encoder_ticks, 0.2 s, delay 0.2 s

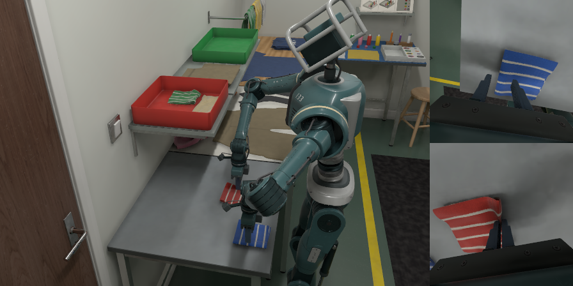R joints 73 20 -119 98 -113 59 87, 359 -62 19, 0 1 -100, 2 -100 -1, 5. L joints 73 68 -123 129 -131 60 75, 252 275 60, 0 1 -100, 1 -100 -1, 43. Torso joints 505. Base. Camera 87 1351 1095, 22 -83 -51, -97 -24 -3
2881,2275,697,3158,757,2718,3040,5,2881,2826,645,3521,561,2728,2903,43,505,0,0,2048

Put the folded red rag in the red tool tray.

2882,2273,699,3158,766,2723,3037,0,2881,2826,646,3521,561,2728,2903,43,505,0,0,2048
